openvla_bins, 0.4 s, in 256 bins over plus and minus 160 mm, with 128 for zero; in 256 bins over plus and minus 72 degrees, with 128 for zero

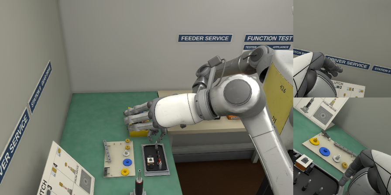R 44 222 1280, -12 83 55, -99 -4 -15, 11, tips 15 31 134, 16 70 135, 7 47 76, -11 43 71. L 11 35 625, -35 17 92, 91 -18 38, 104, tips 9 10 133, 25 -112 135, 7 -113 135, -11 -113 131. Camera 1776, 4 -82 -56

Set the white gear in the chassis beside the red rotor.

63 129 106 128 129 127 26 128 128 128 128 128 128 128 128 130 128 128 128 127 128 128 128 128 128 255 128 128 128 128 128 128 128 128 128 128 128 128
